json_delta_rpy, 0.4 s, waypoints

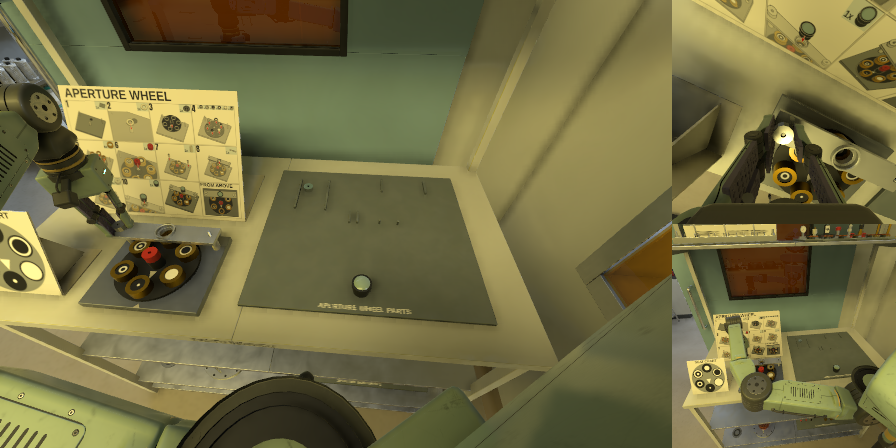R 799 184 882, 0 0 -100, -13 -99 0, 23. Base. Camera 226 -38 1310, 59 -32 -74, -48 -88 0

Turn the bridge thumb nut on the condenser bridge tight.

{"arm": {"position": {"x": -1.3, "y": 1.2, "z": 0.1}, "rotation": {"roll": 0.0, "pitch": 0.0, "yaw": 0.1}, "grip": 0.32}, "base": {"forward": 0.0, "left": 0.2, "turn_left": 0.0}}
